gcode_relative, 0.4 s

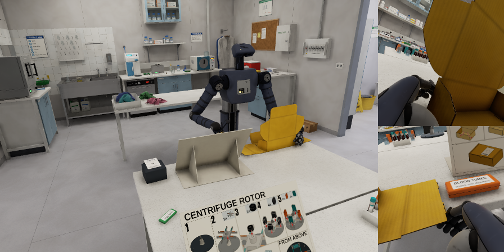R 435 -262 -18, 28 60 -75, 89 -45 -4, 41, tips 15 19 124, 21 75 125, 4 75 125, -12 76 122, -27 78 109. L 564 112 24, 13 -92 -36, -93 2 -38, 93, tips 26 8 123, 21 -97 126, 4 -104 126, -12 -105 122, -28 -103 103. Base. Camera 1778 -1068 726, -89 31 -34, 34 94 -5

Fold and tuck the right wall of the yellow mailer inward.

T1 G91 G1 X-0.1 Y27.8 Z36.0 A-1.8 B0.6 C0.2 S41.0
T2 G91 G1 X0.0 Y0.0 Z0.0 A0.0 B0.0 C0.0 S78.3
T2 M100 (index) -0.5 1.4 -0.1
